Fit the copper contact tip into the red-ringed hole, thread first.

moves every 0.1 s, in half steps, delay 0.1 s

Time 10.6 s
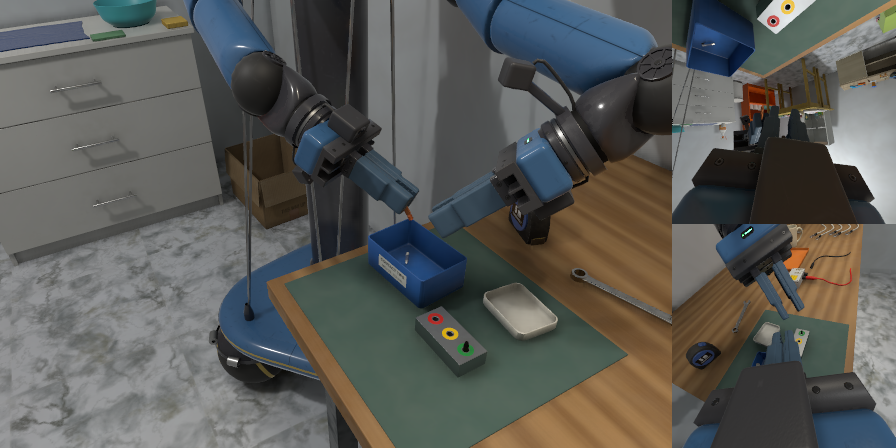C535 R520583372572545446441498419005e446534474 L525582360422562510468475409016e544533430

R519460474522508524500 L512434434
R519460474522508524500 L512432431
R518460476523508525500 L511434433
R520460477523508525500 L508442441
R518460479522508524500 L508452451500500500500
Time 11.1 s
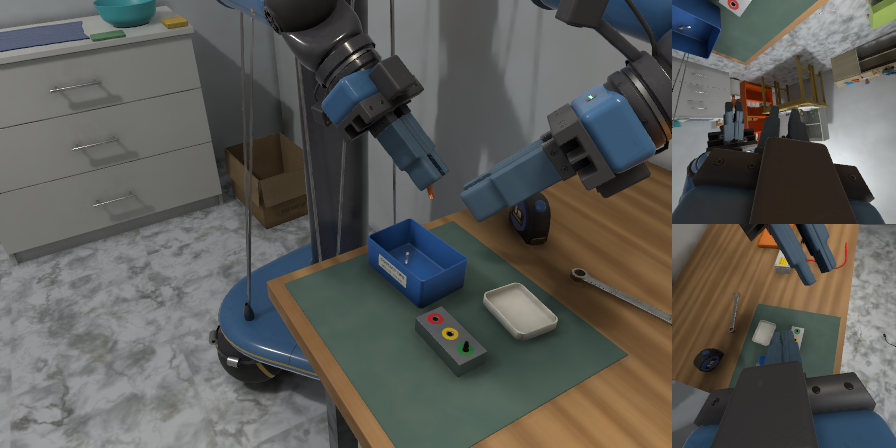C535 R525572365555569453435500424005e454525464 L528564342422562510468475409016e549517413

R516466482520508523500 L506466466
R514474483516506519500 L504478480
R510486488511504515500
R505496494508502509500
R501502498505502504500
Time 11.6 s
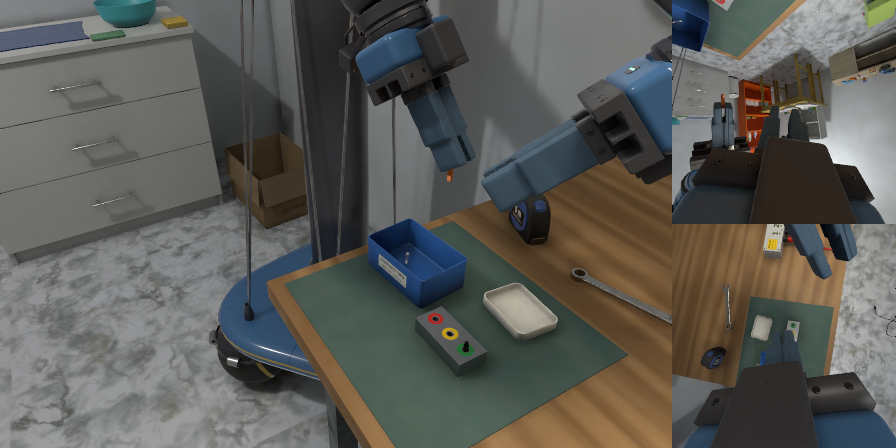C535 R529565360539584462431500428005e465506451 L529558335422562510468475409016e551504404

R500506500
hold
hold
hold
hold
R500502500 L500502500
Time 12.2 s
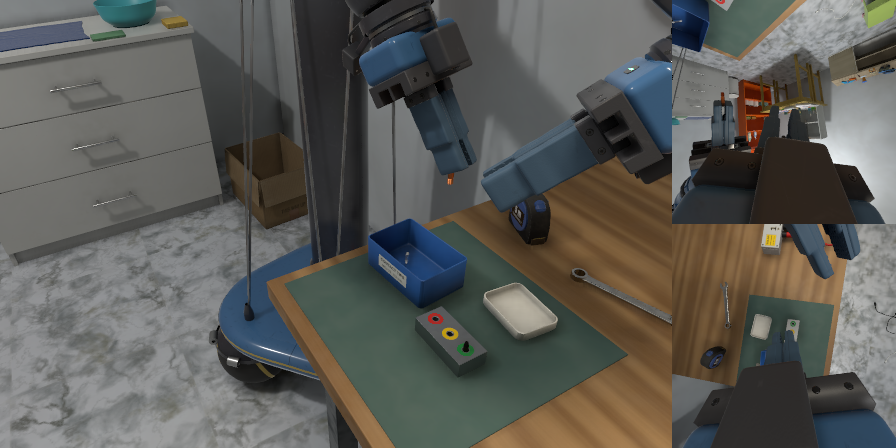C535 R529566360538585463431500428005e467502450 L529557335422562510468475409016e551504404

R500512500e500514500 L500512500e500512500
R499524502e499530502 L500524500e500528500
R499536502e499540502 L500534500e500540500
R501542498e501538498 L500542500e501538498
R501552498e503536497 L500552500e501534496
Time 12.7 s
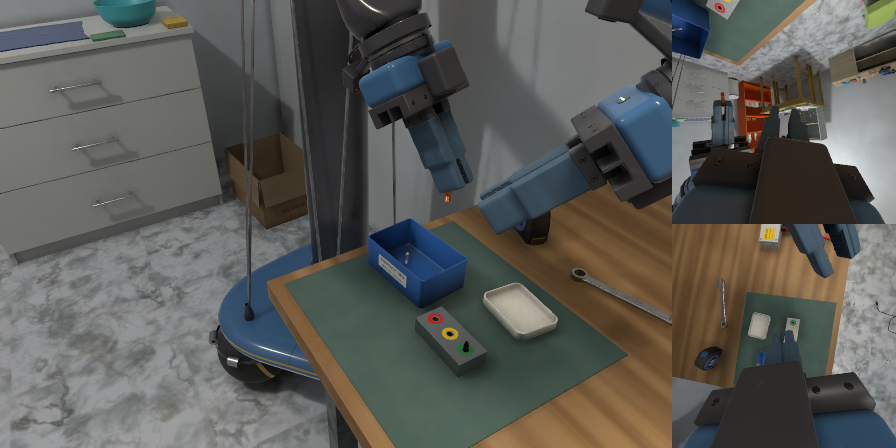C535 R529573360538585463431500428005e467507450 L529564335422562510468475409016e551509404

R500550500e501538498 L500550500e501536496
R500542500e500542500 L500542500e500542500
R499538502e500544500 L499540502e499544502
R499538502e500542500 L499540502e500542500
R500540500e500540500 L500540500e500540500
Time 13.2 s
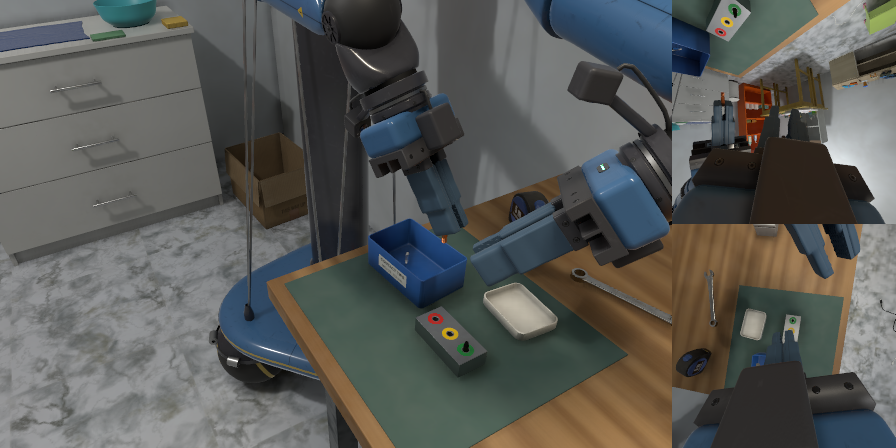C535 R529586360538585463431500428005e467519449 L529577335422562510468475409016e551520403

R500542500e500542500 L500540500e500542500
R502540501e500542500 L500542500e500542500
R502540501e500540500 L500540500e500542500
R500538500e500542500 L500538500e500542500
R500538500e500542500 L500540500e500542500
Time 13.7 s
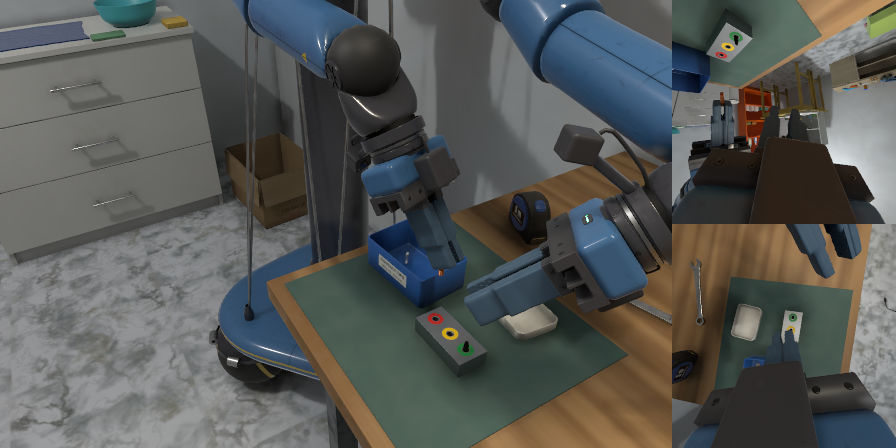C535 R529597360538585463431500428005e467530449 L529589335422562510468475409016e551531403

R499542502e500542500 L499542502e500542500
R500540500e500542500 L500540500e499542502
R500540500e500542500 L500538500e500544500
R500536500e499546502 L502536501e500546503
R500528500e499546504 L500528503e499548504
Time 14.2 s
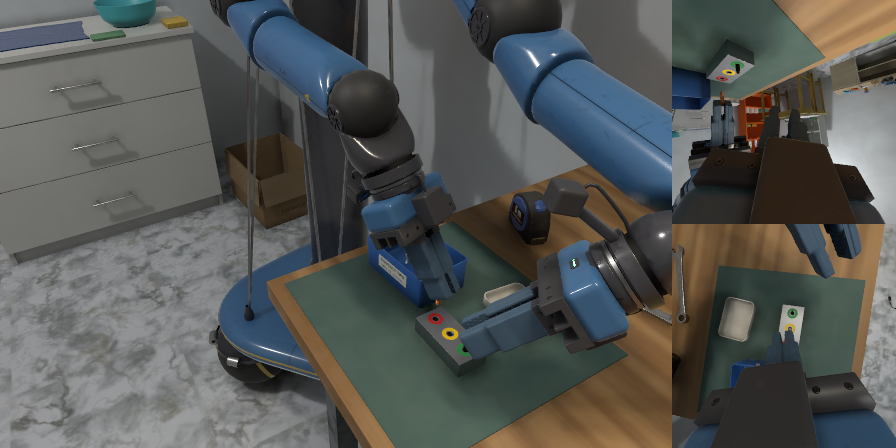C535 R529609360538585463431500428005e467542449 L529600335422562510468475409016e551543403

R500516500e499530502 L500516500e499530504
Re500510500 Le500508500
hold
hold
hold
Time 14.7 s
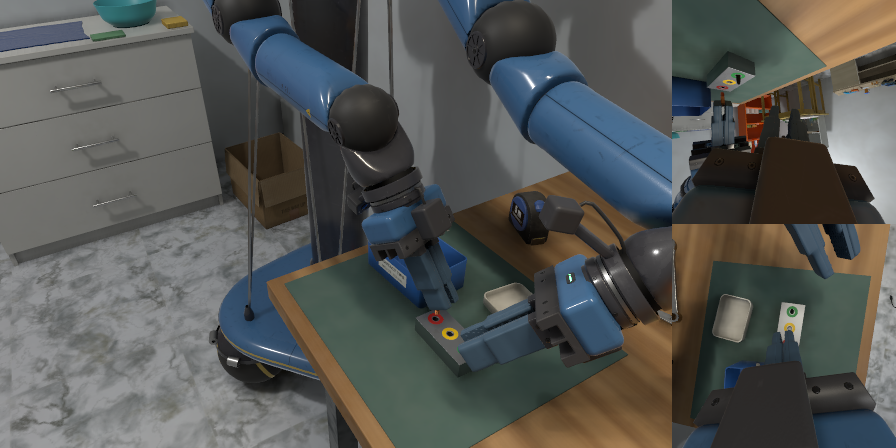C535 R529612360538585463431500428005e467548450 L529603335422562510468475409016e551549404

hold
R499502502
R499506502
R499508502
R499508502
R499510502
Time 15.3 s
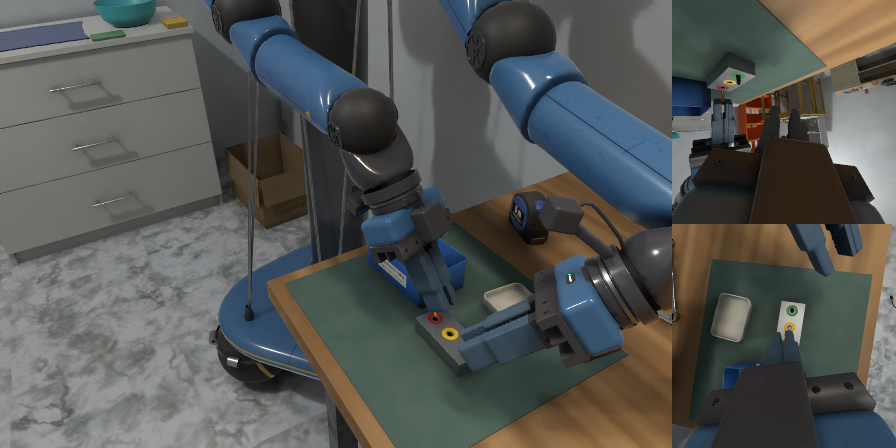C535 R529613360538585463431500428005e467548450 L529603335422562510468475409016e551549404

R499510502
R500510500
R499512502
R500510500
R500510500
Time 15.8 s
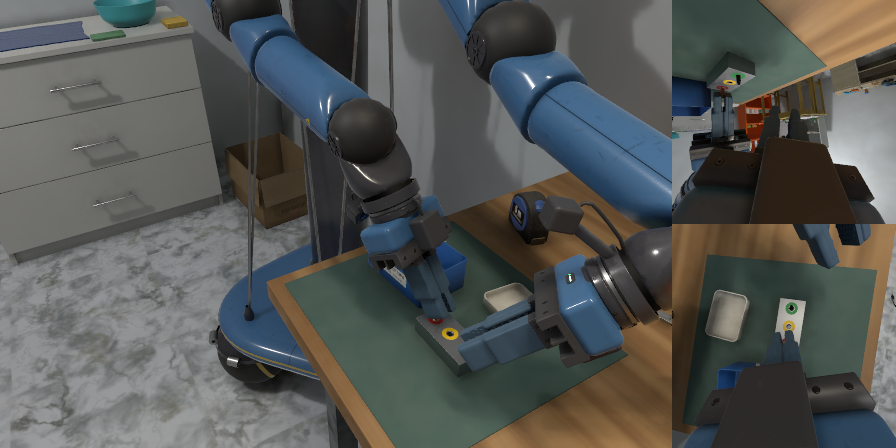C535 R529616360538585463431500428005e467547449 L529603335422562510468475409016e551549404

R499508502
hold
hold
R499504502500500500510
R499504502500500500508
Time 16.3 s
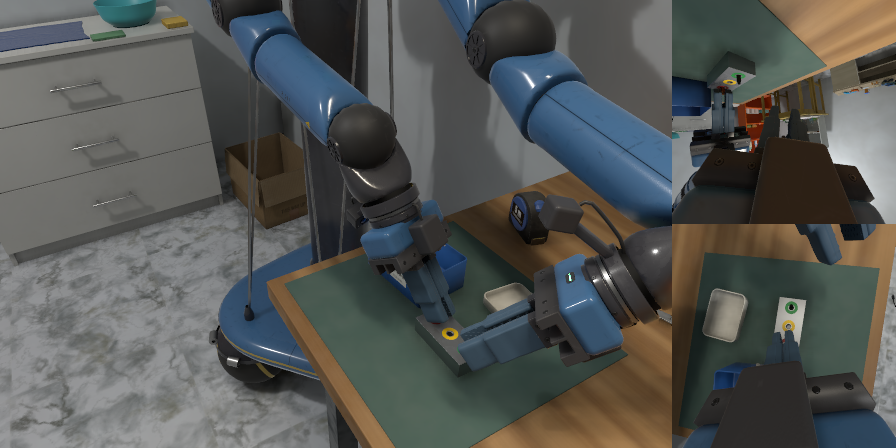C535 R529617360538584463431500428005e467545448 L529603335422562510468475409016e551549404

hold
hold
hold
hold
R500500503
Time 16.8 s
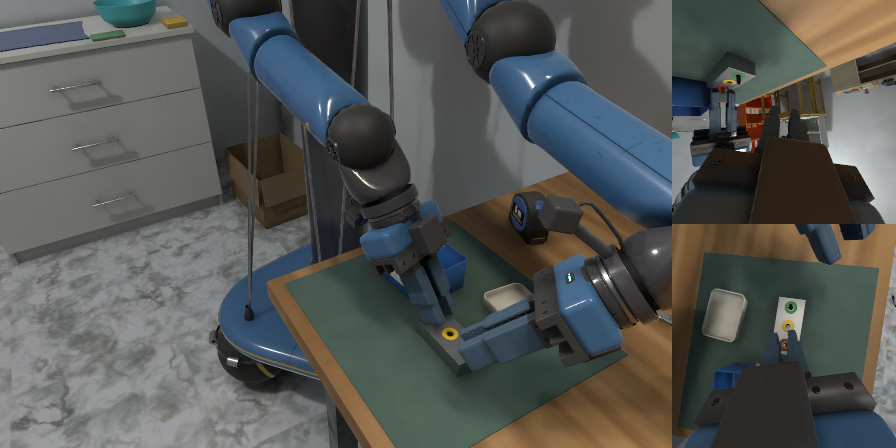C535 R529617360539584463431500428013e467546448 L529603335422562510468475409016e551549404

R500494503
R502484501
R501466498
R500450500
R499438502
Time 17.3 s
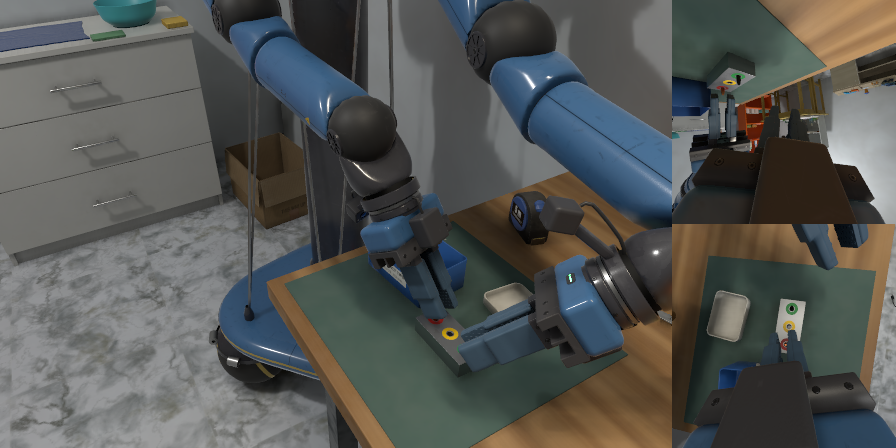C535 R529613360538584463431500428013e466548450 L530603335422562510468475409016e551549404

R499436502
R500448500
R502468501
R503484500
hold
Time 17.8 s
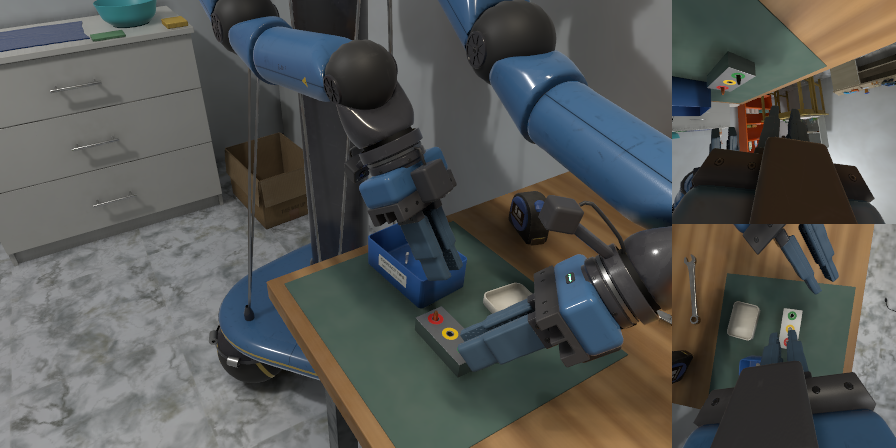C535 R529599360538584463431500428013e466551451 L529603335422562510468475409016e551549404

R500500500
hold
hold
hold
hold
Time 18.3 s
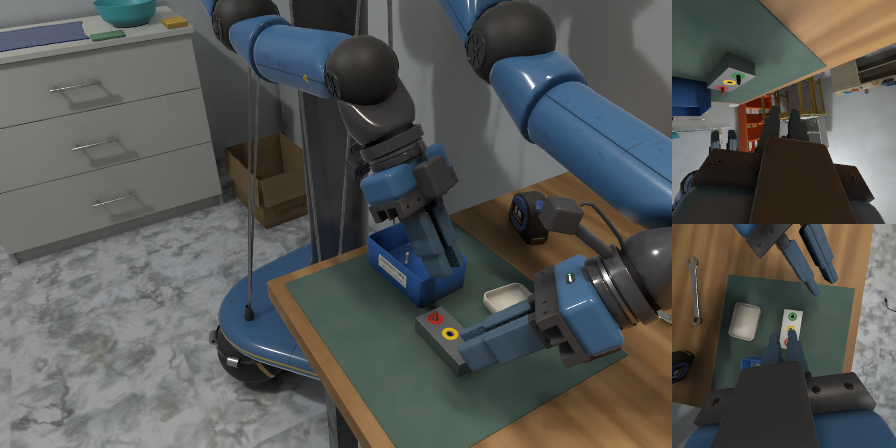C535 R529599360538584463431500428013e466551451 L529603335422562510468475409016e551549404

hold
hold
hold
hold
hold
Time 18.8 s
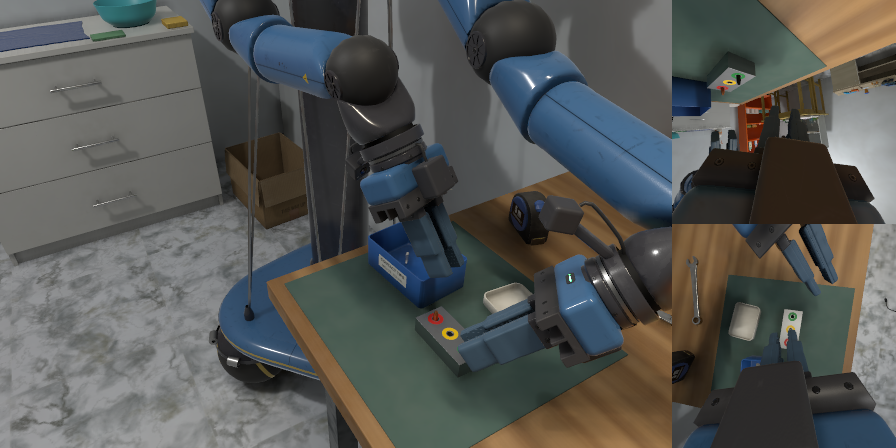C535 R529599360538584463431500428013e466551451 L529603335422562510468475409016e551549404

done
